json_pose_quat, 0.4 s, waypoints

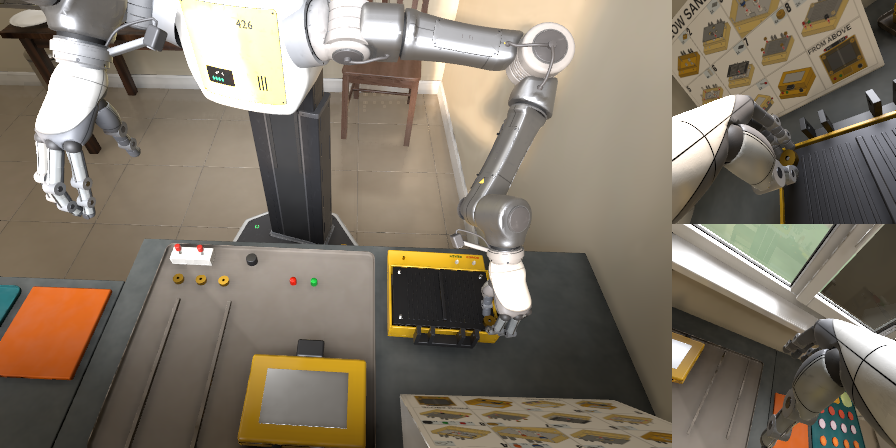R 561 38 442, 0 0 -100, 100 0 0, 104, tips 9 -10 133, 25 112 135, 7 113 135, -11 113 131. L 399 656 66, 0 1 -100, -87 -50 0, 18, tips 16 -32 134, 26 -67 135, 7 -65 135, -10 -45 64. Base. Camera 856 467 836, -61 -20 -77, -30 95 0
{"right": {"position": [0.561, 0.038, 0.442], "rotation": [0.000, -0.707, -0.707, 0.001], "gripper": 0.104, "thumb": [0.009, -0.010, 0.133], "index": [0.025, 0.112, 0.135], "middle": [0.007, 0.113, 0.135], "ring": [-0.011, 0.113, 0.131]}, "left": {"position": [0.399, 0.656, 0.066], "rotation": [0.003, -0.866, 0.501, 0.005], "gripper": 0.018, "thumb": [0.016, -0.032, 0.134], "index": [0.026, -0.067, 0.135], "middle": [0.007, -0.065, 0.135], "ring": [-0.010, -0.045, 0.064]}, "base": [0.000, 0.000, 0.000]}

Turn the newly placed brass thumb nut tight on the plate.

{"left": {"position": [0.401, 0.655, 0.066], "rotation": [0.001, -0.678, 0.735, -0.002], "gripper": 0.003, "thumb": [0.015, -0.036, 0.134], "index": [0.025, -0.064, 0.135], "middle": [0.007, -0.063, 0.134], "ring": [-0.010, -0.045, 0.063]}}
